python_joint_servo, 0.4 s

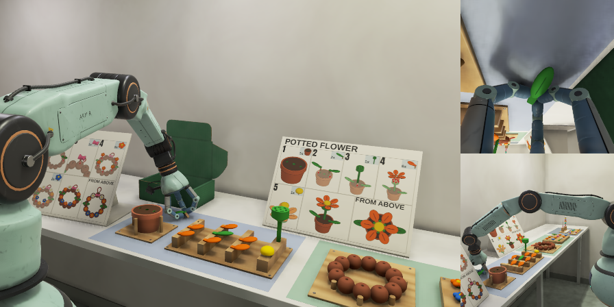R joints -17 68 50 -29 59 50, 651 112 3, 12 -36 -93, 95 -24 21, 9, tips 0 -19 132, 6 6 131, -8 5 129. Torso joints 281. Base. Camera -310 -501 457, 88 42 -21, 44 -90 3
arm.servo_j([-0.300, 1.184, 0.867, -0.508, 1.022, 0.867])
arm.gripper.move(0.009)
arm.move_thumb(0.000, -0.019, 0.132)
arm.move_index(0.006, 0.006, 0.131)
arm.move_middle(-0.008, 0.005, 0.129)
torso.move(0.281)
base.move(0.000, 0.000, 0.000)

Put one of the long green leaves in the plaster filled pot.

arm.servo_j([-0.301, 1.175, 0.873, -0.507, 1.025, 0.866])
arm.gripper.move(0.000)
arm.move_thumb(0.000, -0.013, 0.129)
arm.move_index(0.002, -0.001, 0.128)
arm.move_middle(-0.006, 0.004, 0.128)
